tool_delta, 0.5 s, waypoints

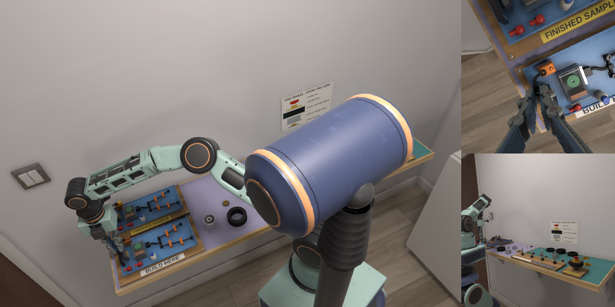R -481 930 560, 0 100 0, 97 0 22, 8. Base. Camera 1005, -8 70 71, 99 11 0

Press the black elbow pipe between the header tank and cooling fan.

R500500500500500500511 B500500500
